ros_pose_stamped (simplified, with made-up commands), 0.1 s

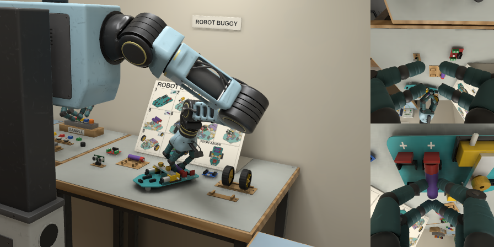R 426 -142 52, 20 39 -90, -89 45 -1, 9, tips 18 -12 129, 19 13 130, -19 5 127, -19 -5 127. L 437 258 132, 0 -41 -91, 100 0 0, 16, tips 19 16 109, 19 -16 109, -19 -16 109, -19 16 109. Base. Camera -739 -737 534, 87 42 -25, 45 -89 4
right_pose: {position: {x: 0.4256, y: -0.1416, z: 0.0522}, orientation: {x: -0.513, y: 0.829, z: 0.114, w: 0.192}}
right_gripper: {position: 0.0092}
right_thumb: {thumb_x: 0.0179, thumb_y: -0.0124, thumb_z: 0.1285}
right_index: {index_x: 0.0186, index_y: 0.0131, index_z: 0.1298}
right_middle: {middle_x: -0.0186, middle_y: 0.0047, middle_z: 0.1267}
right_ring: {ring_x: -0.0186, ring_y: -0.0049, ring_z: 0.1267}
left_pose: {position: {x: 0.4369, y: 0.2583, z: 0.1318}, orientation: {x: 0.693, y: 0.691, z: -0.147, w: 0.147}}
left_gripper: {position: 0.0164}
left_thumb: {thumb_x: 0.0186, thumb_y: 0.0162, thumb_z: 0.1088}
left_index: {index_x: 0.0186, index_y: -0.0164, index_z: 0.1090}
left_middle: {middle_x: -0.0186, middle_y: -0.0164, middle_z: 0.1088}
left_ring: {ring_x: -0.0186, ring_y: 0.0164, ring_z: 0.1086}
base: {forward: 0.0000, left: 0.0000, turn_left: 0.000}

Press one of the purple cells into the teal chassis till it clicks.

right_pose: {position: {x: 0.4263, y: -0.1402, z: 0.0406}, orientation: {x: -0.512, y: 0.829, z: 0.118, w: 0.190}}
right_gripper: {position: 0.0000}
right_thumb: {thumb_x: 0.0185, thumb_y: 0.0114, thumb_z: 0.1160}
right_index: {index_x: 0.0186, index_y: -0.0250, index_z: 0.1038}
right_middle: {middle_x: -0.0186, middle_y: -0.0232, middle_z: 0.1065}
right_ring: {ring_x: -0.0186, ring_y: 0.0229, ring_z: 0.1066}
left_pose: {position: {x: 0.4393, y: 0.2582, z: 0.1310}, orientation: {x: 0.692, y: 0.691, z: -0.148, w: 0.146}}
left_gripper: {position: 0.0166}
left_thumb: {thumb_x: 0.0186, thumb_y: 0.0170, thumb_z: 0.1090}
left_index: {index_x: 0.0186, index_y: -0.0169, index_z: 0.1088}
left_middle: {middle_x: -0.0186, middle_y: -0.0170, middle_z: 0.1087}
left_ring: {ring_x: -0.0186, ring_y: 0.0172, ring_z: 0.1083}
base: {forward: -0.0002, left: 0.0000, turn_left: 0.000}
